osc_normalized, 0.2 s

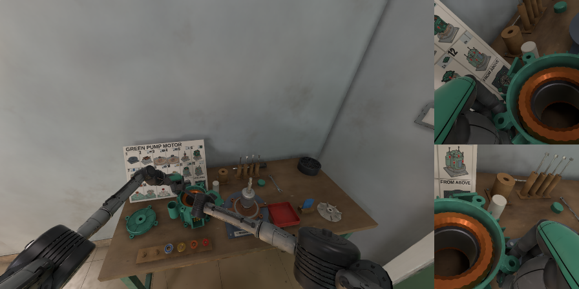R 522 103 107, 12 21 -97, 90 -44 2, 0, tips 13 41 123, 17 51 124, 6 44 67, -10 40 59, -21 40 54. L 579 238 111, -9 -22 -97, -91 42 -1, 0, tips 11 -40 123, 17 -53 124, 6 -44 67, -10 -40 60, -21 -40 54. Base. Camera 90 9 733, 83 9 -55, 11 -99 0

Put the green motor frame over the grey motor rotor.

[0.000, 0.000, 0.000, 0.000, 0.000, 0.000, 1.00, 0.013, 0.102, -0.056, 0.025, -0.097, -0.062, 0.000, 0.007, -0.005, 0.000, 0.005, -0.007, -0.002, 0.005, -0.008, 0.000, 0.000, 0.000, 0.000, 0.000, 0.000, 1.00, 0.026, -0.104, -0.061, 0.024, 0.097, -0.066, 0.000, 0.000, -0.011, 0.000, -0.006, -0.004, -0.006, -0.002, -0.007, 0.000, 0.000, 0.000]
